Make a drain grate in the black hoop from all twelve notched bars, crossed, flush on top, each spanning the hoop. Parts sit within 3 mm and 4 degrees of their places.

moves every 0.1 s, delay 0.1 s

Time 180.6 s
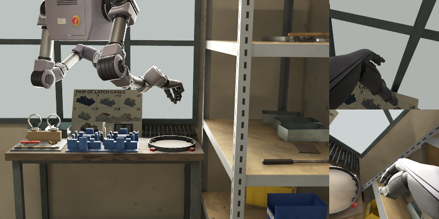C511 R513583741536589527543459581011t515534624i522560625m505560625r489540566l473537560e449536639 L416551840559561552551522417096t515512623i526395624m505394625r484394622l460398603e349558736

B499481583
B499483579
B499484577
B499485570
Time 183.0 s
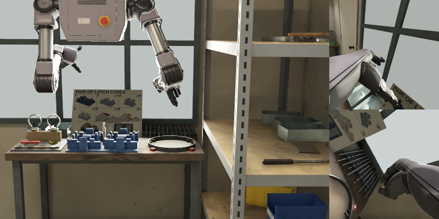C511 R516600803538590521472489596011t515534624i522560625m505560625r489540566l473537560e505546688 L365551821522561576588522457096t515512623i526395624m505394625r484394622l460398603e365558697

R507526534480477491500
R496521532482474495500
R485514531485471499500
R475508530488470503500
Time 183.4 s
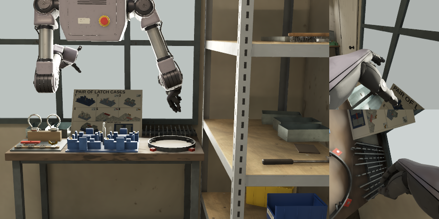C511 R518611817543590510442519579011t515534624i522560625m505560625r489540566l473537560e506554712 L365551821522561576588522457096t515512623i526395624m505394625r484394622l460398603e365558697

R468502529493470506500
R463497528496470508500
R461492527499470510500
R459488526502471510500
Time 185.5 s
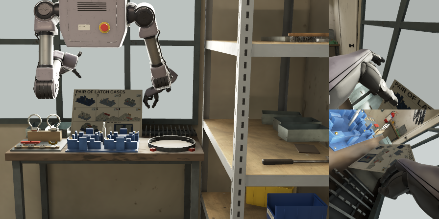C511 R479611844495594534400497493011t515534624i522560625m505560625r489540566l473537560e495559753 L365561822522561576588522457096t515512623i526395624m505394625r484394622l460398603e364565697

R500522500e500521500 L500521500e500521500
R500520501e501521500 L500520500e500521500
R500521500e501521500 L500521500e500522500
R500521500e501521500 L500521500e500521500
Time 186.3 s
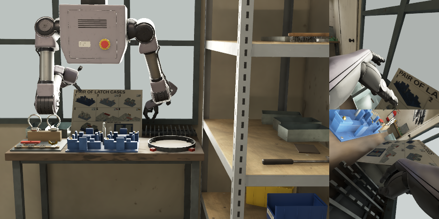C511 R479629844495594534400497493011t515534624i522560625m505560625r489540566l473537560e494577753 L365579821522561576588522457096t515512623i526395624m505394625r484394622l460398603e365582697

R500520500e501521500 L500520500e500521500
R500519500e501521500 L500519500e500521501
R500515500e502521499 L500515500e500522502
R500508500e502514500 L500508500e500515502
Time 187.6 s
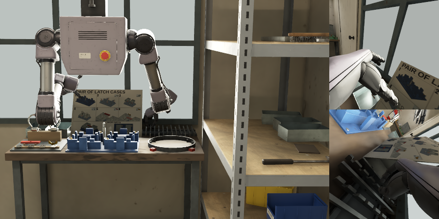C511 R479641844494594534400496493011t515534624i522560625m505560625r489540566l473537560e494590753 L365589821522561576588522457096t515512623i526395624m505394625r484394622l460398603e364595698

R499510500
R499507500
hold
Rt500499500
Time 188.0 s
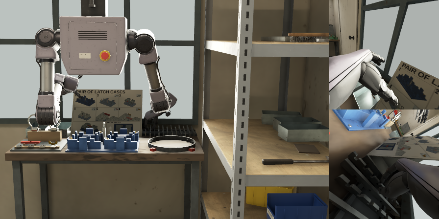C511 R478645844494594534400496493010t515534624i522559625m505559625r489540566l473537560e493590754 L365589821522561576588522457096t515512623i526395624m505394625r484394622l460398603e364595698

Rt500501500i500499500m500499500
Rt500505500i500496500m500496500
hold
Rt500504500i500496500m500496500
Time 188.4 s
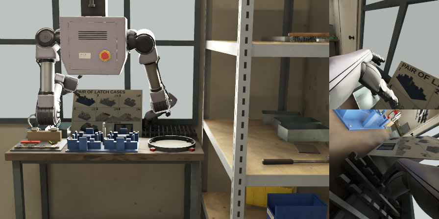C511 R478645844493594534400496493007t515536624i521558625m505557625r489540566l473537560e493590754 L365589821522561576588522457096t515512623i526395624m505394625r484394622l460398603e364595698

Rt500499500i500495500m500501501
Rt502516494i499493497m500494497r500500498l500500499
Rt504532484i499486493m500486492r500500497l500500497
Rt507543474i498480489m500480488r500500497
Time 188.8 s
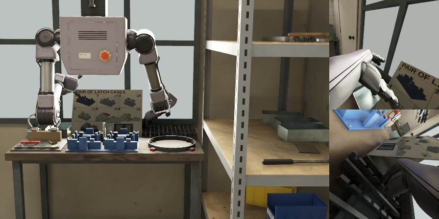C511 R478645844494594534400496493002t515537624i521555626m505555625r489540566l473537559e493590754 L365589821522561576588522457096t515512623i526395624m505394625r484394622l460398603e364595698

Rr500500497l500500497
Rt507540476i498479489r500500497l500500498
Rm500480488r500500497l500500498
Rr500500497l500500498
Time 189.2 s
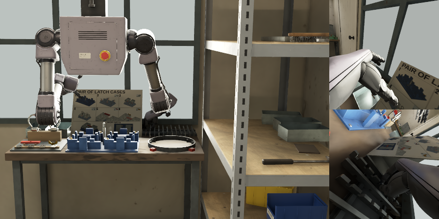C511 R478645844493594534400496493000t515540623i521555625m505554624r489540562l473537556e494590754 L365589822522561576588522457096t515512623i526395624m505394625r484394622l460398603e364595698

R500500499
R500500494r500501497l500501498
R500498490t506537478i498480490m500482489l500501498
R501491490t505530485i499484493m500485492r500501498l500501498
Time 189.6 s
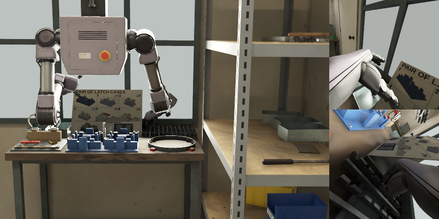C511 R478645843494594534400496493000t515540623i521555625m505554624r488541558l473538553e494590753 L365589822522561576588522457096t515512623i526395624m505394625r484394622l460398603e364595698

R501484493t505529486i499485493m500486492r500501499
R502475495500502500500t505531484i499484492m500485491r500501499l500501499
R503473493500505500500t506534481i499481491m500483490r500501499
R507480485500510500500t506538478i498479490m500481489l500501499
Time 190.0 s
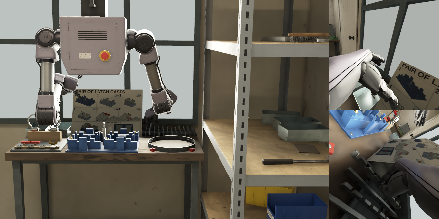C511 R479639839494594534400496494000t515540624i521555625m505554625r488542556l473539551e496591748 L365589822522561576588522457096t515512623i526395624m505394625r484394622l460398603e364595698

R509491478500514500500t507539476i498478489m500480487
R511498474500517500500l500501500
R511499473500518500500
R512500473500518500500
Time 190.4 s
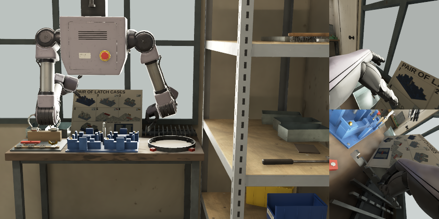C511 R482634831501594535401496513000t515540623i521555625m505554624r488543556l472540550e502592734 L365589821522561576588522457096t515512623i526395624m505394625r484394622l460398603e364595698

R512500473500519501500
R512500474500519500500
R512500473500519500500
R511500474500518500500
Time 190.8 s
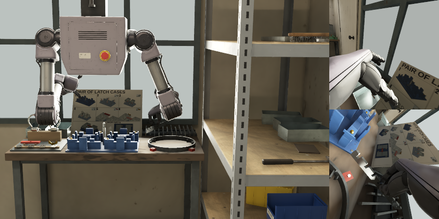C511 R488634819510594533408496540000t515541623i521555625m505554624r488543556l472540551e507591716 L365589821522561576588522457096t515512623i526395624m505394625r484394622l460398603e364595698

R512501473500518500500
R512501474500518500500
R512500474500518500500
R512500474500518499500
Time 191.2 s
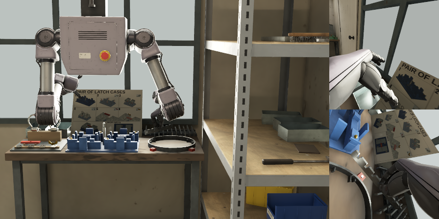C511 R493634808518594529422496563000t515541623i521555625m505554624r488543556l472540551e508588700 L365589821522561576588522457096t515512623i526395624m505394625r484394622l460398603e364595698

R511500474500518499500
R511500474500519500500
R512500474500519500500
R512500474500518500500
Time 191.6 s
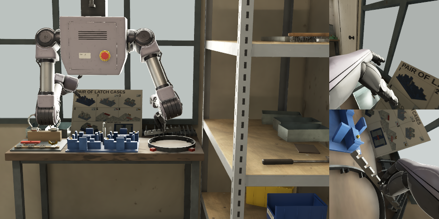C511 R498634797525594523442496581000t515541623i521555625m505554624r488543556l472540551e505584687 L365589821522561576588522457096t515512623i526395624m505394625r484394622l460398603e364595698

R512500474500518499500
R512501474500518499500
R512501475500518500500
R511501476500517500500
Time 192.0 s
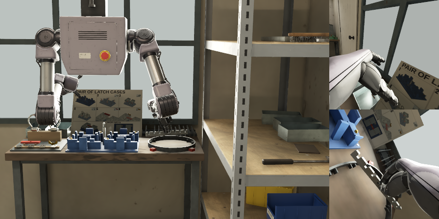C511 R503634785531594515465496594000t515541623i521555625m505554624r488543556l472540551e500579676 L365589821522561576588522457096t515512623i526395624m505394625r484394622l460398603e364595698

R510502479500515499500
R508504483499513499500
R507505487499510500500
R504506492500506500500
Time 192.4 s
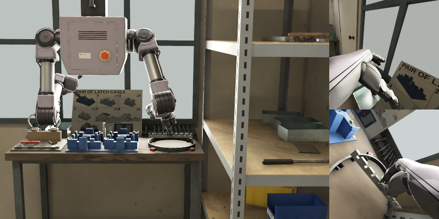C511 R507636776533594508487496599000t515541623i521555625m505554624r488543556l472540551e496575669 L365589821522561576588522457096t515512623i526395624m505394625r484394622l460398603e364595698

R502506496
R500504499500501500500t507538477i498477488
hold
hold
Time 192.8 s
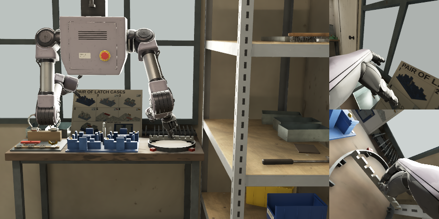C511 R508638773533594506493496600000t515541623i521555625m505554624r488543556l472540551e495575668 L365589821522561576588522457096t515512623i526395624m505394625r484394622l460398603e364595698

hold
R500501499501498500500
R501502499501497500500
R501503498501496500500
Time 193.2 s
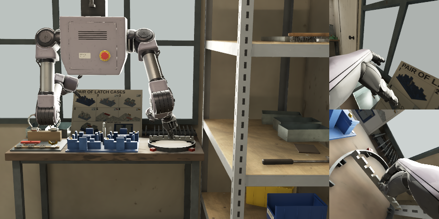C511 R508639773533594507491496600000t515540623i521555625m505554624r488543556l472540551e496574668 L365589821522561576588522457096t515512623i526395624m505394625r484394622l460398603e364595698

R501503499502497500500
R500504499501498500500
R500504498
R500504495
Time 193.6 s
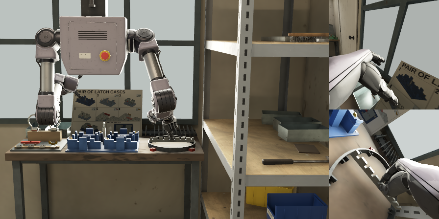C511 R509640773533594509488494599000t515540623i521555625m505554624r488543556l472540551e498573667 L365589821522561576588522457096t515512623i526395624m505394625r484394622l460398603e364595698

R500504492
R500504492
R500504494
R500505497
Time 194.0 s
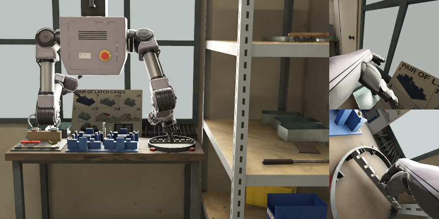C511 R509642770533594509488494599000t515540623i521555625m505554624r488543556l472540551e497572666 L365589821522561576588522457096t515512623i526395624m505394625r484394622l460398603e364595698

R500507499
R500507501
R500507500
R500505500
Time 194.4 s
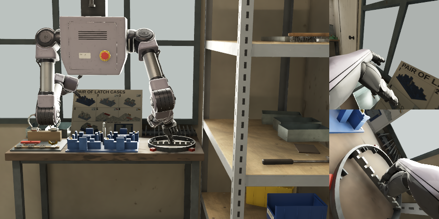C511 R509645770533594509488494599000t515540623i521555625m505554624r488543556l472540551e496572666 L365589821522561576588522457096t515512623i526395624m505394625r484394622l460398603e364595698

R500503500
hold
hold
R500501500t505530485i499482491m500484491
Rt501511496i499494497m500494497
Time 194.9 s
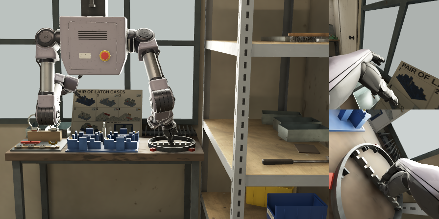C511 R509646770533594510488494599000t515540623i521555625m505554624r488543556l472540551e496573666 L365589821522561576588522457096t515512623i526395624m505394625r484394622l460398603e364595698

Rt500499500i500501500m500501500
hold
hold
Rt500500499i500501500m500501500
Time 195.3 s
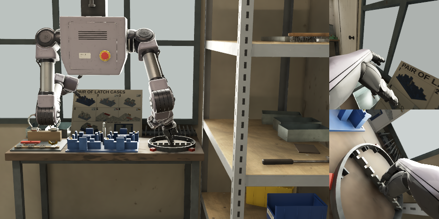C511 R509647770533594510488494599004t515538624i521557625m505556625r488543556l472540551e496573666 L365589821522561576588522457096t515512623i526395624m505394625r484394622l460398603e364595697

Rt500498500i500503500m500503500
Rt500497500
Rt500498500
R500498500t500498500r500499504l500499503
R500496500r500497506l501498505
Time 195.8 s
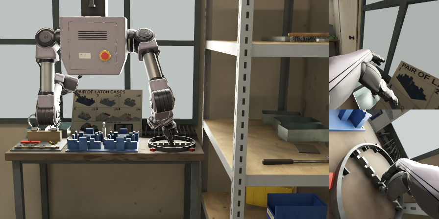C511 R509647770533594509488494599009t515536623i522560625m505559625r488543556l472540551e496573666 L365589821522561576588522457096t515512623i526395624m505394625r484394622l460398603e364595698

R500490500t500499501r500498508l501498506
R500483502500499500500t500499501m500501501l500499505
R498478510500494500500r500500504l500499503
R496476519500489500500
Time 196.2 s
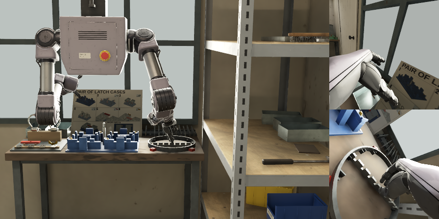C511 R509641770533594510486494599011t515534624i522560625m505560625r489540564l473538558e497571665 L365589821522561576588522457096t515512623i526395624m505394625r484394622l460398603e364595698

R494482526500485500500l500500501
R493491530500482500500l500500501
R493498530500482500500
R493499530500481500500
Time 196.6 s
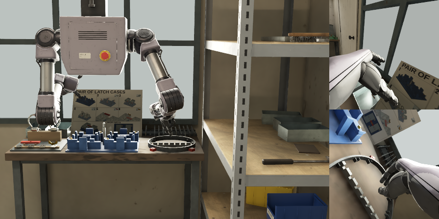C511 R506636781530594517464494593011t515534624i522560625m505560626r489540566l473538559e506573671 L365589821522561576588522457096t515512623i526395624m505394625r484394622l460398603e364595698

R493500530500481500500
R493500531500482500500
R493500530500482500500
R492499530500482500500
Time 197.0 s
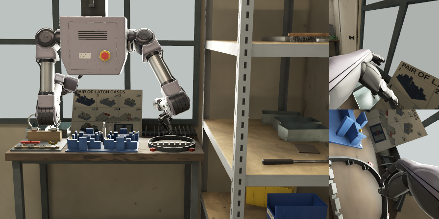C511 R503636795525594524441495580011t515534624i522560625m505560626r489540566l473538560e513578684 L365589821522561576588522457096t515512623i526395624m505394625r484394622l460398603e365595697

R493499531500482500500
R493500531500482500500
R493500531500481500500
R493500530500481500500
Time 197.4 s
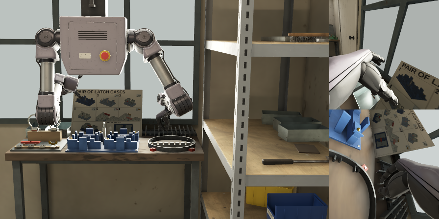C511 R500635808518594530421495562011t515534624i522560625m505560626r489540566l473538560e517582698 L365589821522561576588522457096t515512623i526395624m505394625r484394622l460398603e365595697

R494500531499481500500
R493499531499482500500
R493499532500482500500
R493500530500482500500
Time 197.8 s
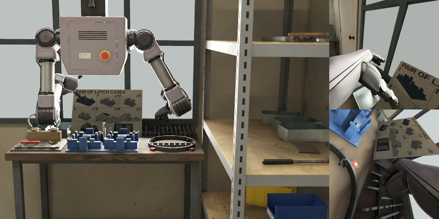C511 R497635821509594533408496538011t515534624i522560625m505560626r489540566l473538560e517586716 L365589822522561576588522457096t515512623i526395624m505394625r484394622l460398603e365595697

R493500531500481500500
R493500531500482500500
R494501530500483500500
R494503527500484500500
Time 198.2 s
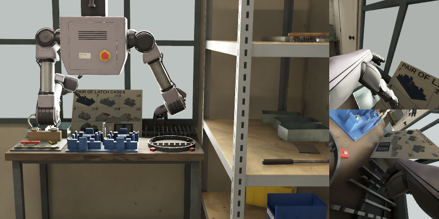C511 R494636834500594535401496512011t515534624i522560625m505560626r489540566l473538560e512588735 L365589822522561576588522457096t515512623i526395624m505394625r484394622l460398603e365595697

R495506523500486500500
R496509518499490500500
R497510510499494499500
R499509503
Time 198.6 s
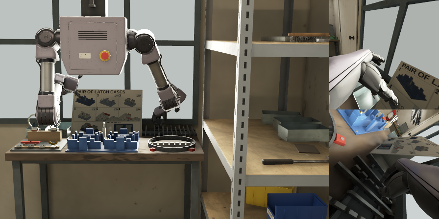C511 R492638844493594534400495494011t515534624i522560625m505560626r489540566l473538560e505586752 L365589822522561576588522457096t515512623i526395624m505394625r484394622l460398603e365595697

R500506500
hold
R500500500
hold
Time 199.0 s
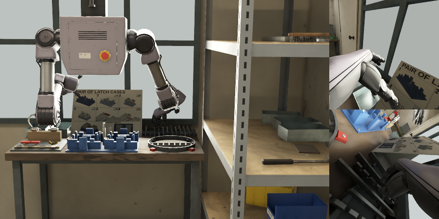C511 R491640844494594534400496493011t515534624i522560625m505560626r489540566l473538560e503586755 L365589821522561576588522457096t515512623i526395624m505394625r484394622l460398603e364595697

R500501500
R500506501
R501511501
R500512500
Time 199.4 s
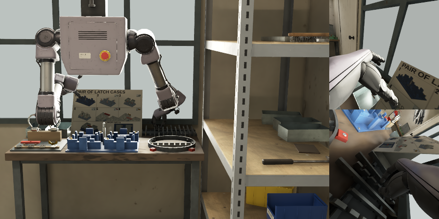C511 R491642844494594534400496493011t515534624i522560625m505560626r489540566l473538560e503586755 L365589821522561576588522457096t515512623i526395624m505394625r484394622l460398603e364595698

R500509500
hold
Rm500501500
Rt500502500i500499500m500499500
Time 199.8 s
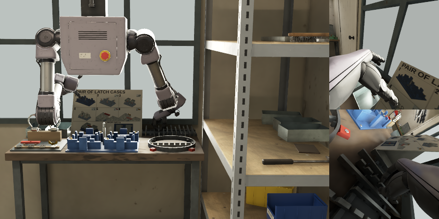C511 R492645844494594534400496493010t515534624i522560625m505559625r489540566l473538560e502586756 L365589822522561576588522457096t515512623i526395624m505394625r484394622l460398603e364595698

R500502499500500500500t500505500i500496500m500496500
Rt500505500
Rt500505500i500496500m500496500
Rt500501500i500499500m500501500
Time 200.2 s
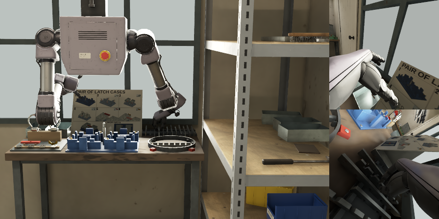C511 R492645844494594534400496493004t515538625i521557625m505556625r489540566l473538560e502586756 L365589821522561576588522457096t515512623i526395624m505394625r484394622l460398603e364595697

Rt502517493i499492497m500493496r500500499l500500499
Rt505532484i499484493m500485492r500500497l500500497
Rt507541474i498478489m500479488
Rr500500497l500500497
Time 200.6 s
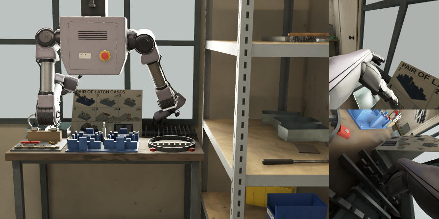C511 R492645844494594534400496493000t515540624i521556625m505555625r489540564l473538558e502586756 L365589822522561576588522457096t515512623i526395624m505394625r484394622l460398603e364595698

Ri498478489m500479488r500500497l500500498
Rt507539476l500500498
Rm500479487r500500497l500500498
R499500499
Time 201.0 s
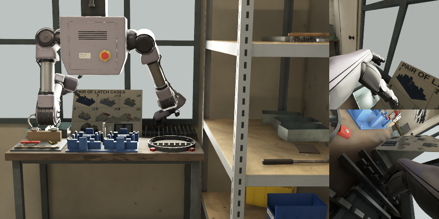C511 R492645844493594534400496493000t514541623i521556625m505555625r489540560l473538555e502586756 L365589822522561576588522457096t515512623i526395624m505394625r484394622l460398603e364595698

R499495499r500501497l500501498
R500488499t506537478i498479489m500480488l500501498
R501478499500501500500t505530484i499483492m500483491r500501498l500501498
R501473496500503500500t505529485m500484491r500501499
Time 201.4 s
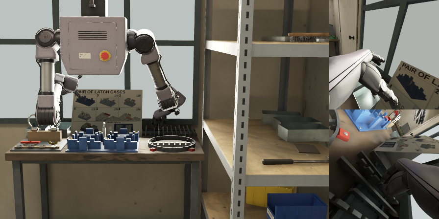C511 R492642844494594534400496493000t514541623i521556625m505555625r488541557l473538552e503586755 L365589821522561576588522457096t515512623i526395624m505394625r484394622l460398603e364595698

R504478486500508500500t506532483i499482492m500482490r500501499l500501499
R505487474500513500500t506536479i498480490m500481488r500502499
R507495467500517500500t507539476i498477489m500479487l500501499
R507499465500519500500
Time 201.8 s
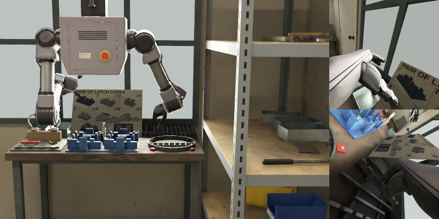C511 R493634836499594534400496507000t515541623i521556625m505555625r488543556l472539551e509587744 L365589821522561576588522457096t515512623i526395624m505394625r484394622l460398603e364595698

R507501465500519501500
R506500465500518501500i498477488
R507500465500519500500
R507501466500519500500
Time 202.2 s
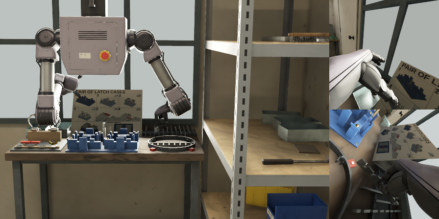C511 R496634821508594533406496534000t515541623i521556625m505555625r488543555l472540550e517586722 L365589821522561576588522457096t515512623i526395624m505394625r484394622l460398603e364595698

R507501466500518500500
R507500465500518500500
R507500466500519500500
R506500467500519500500
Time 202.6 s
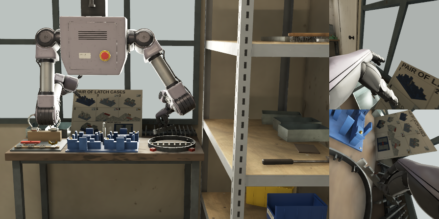C511 R499634806517594530419496558000t515541624i521555625m505555625r488543555l472540550e520581702 L365589821522561576588522457096t515512623i526395624m505394625r484394622l460398603e364595698

R506500466500519500500
R507500466500518500500
R507501467500518499500
R507501466500519499500
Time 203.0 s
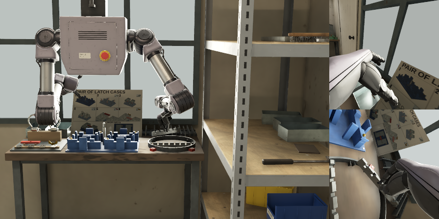C511 R502634792524594524437496578000t515541624i521555625m505555625r488543555l472540550e518576686 L365589821522561576588522457096t515512623i526395624m505394625r484394622l460398603e364595698

R507501466500519500500
R508501466500519500500
R508500467500519499500
R507500467500518499500
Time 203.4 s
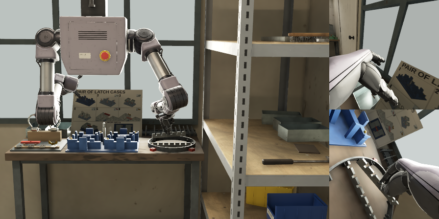C511 R506635777530594516462496592000t515541624i521555625m505555625r488543555l472540550e510571671 L365589821522561576588522457096t515512623i526395624m505394625r484394622l460398603e364595698

R506501470500517500500
R507502473500515500500
R506504477500513500500
R504505482500510500500
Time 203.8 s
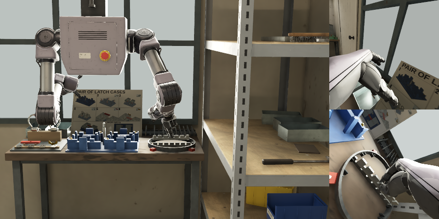C511 R508635764533594509484496599000t515541624i521555625m505555625r488543555l472540550e503565661 L365589821522561576588522457096t515512623i526395624m505394625r484394622l460398603e364595698

R502506490500506500500
R501507495500503499500
hold
R500501500
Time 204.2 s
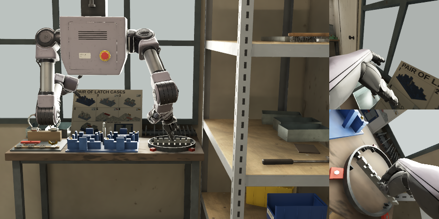C511 R509638760534594506493496600000t515541624i521555625m505555625r488543555l472540550e499563658 L365589821522561576588522457096t515512623i526395624m505394625r484394622l460398603e364595698

hold
hold
R501502499500499500500
R501504498501497500500
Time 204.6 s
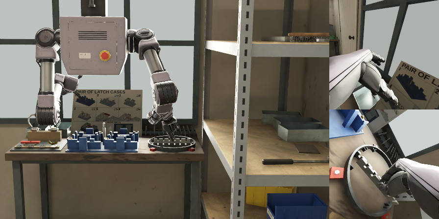C511 R509638760534594506492496600000t515541624i521555625m505555625r488543555l472540550e499563658 L365589821522561576588522457096t515512623i526395624m505394625r484394622l460398603e364595698

R501505498
R500506498
R500505497
R500504495
